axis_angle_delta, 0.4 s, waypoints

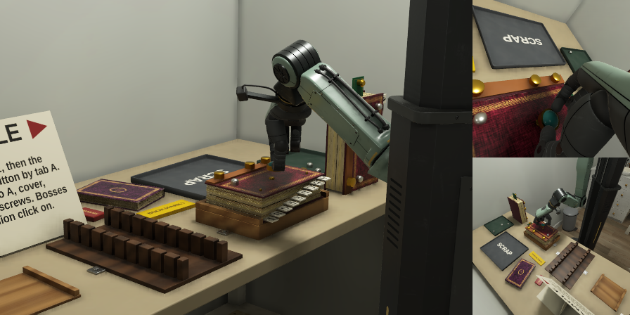R 387 173 106, 0 0 -100, 99 -17 0, 15, tips 23 32 129, 23 78 131, 8 54 75, -14 52 68. Base. Camera -1107 548 535, 95 -18 -26, -19 -98 1

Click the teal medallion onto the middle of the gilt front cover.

position: 0.2 0.5 -1.5; rotation: 0.03 -0.13 -0.99 0.1; gripper: 0.0; thumb: 0.0 0.6 -0.3; index: 0.1 -0.7 -0.3; middle: 0.0 0.0 0.0; ring: 0.0 0.0 0.0
base: -0.1 0.0 0.0
